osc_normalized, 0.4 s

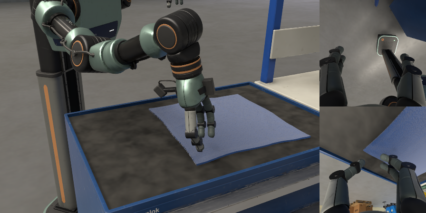R 656 -513 1021, 22 10 -97, 2 99 11, 35, tips 0 -27 146, 12 25 147, -12 25 147. L 314 325 1220, 0 0 -100, 0 -100 0, 126, tips 0 75 145, 12 -74 147, -12 -74 147. Camera 785 -1105 1350, -33 86 -39, 94 35 -1

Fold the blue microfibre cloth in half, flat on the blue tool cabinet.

[-0.032, 0.007, -0.211, -0.012, 0.036, 0.000, 0.43, 0.000, 0.000, 0.000, 0.000, 0.000, 0.000, 0.000, 0.000, 0.000, 0.000, 0.000, 0.000, 0.000, 0.000, 0.000, -1.00, 0.000, 0.000, 0.000, 0.000, 0.000, 0.000, 0.000, 0.000, 0.000]
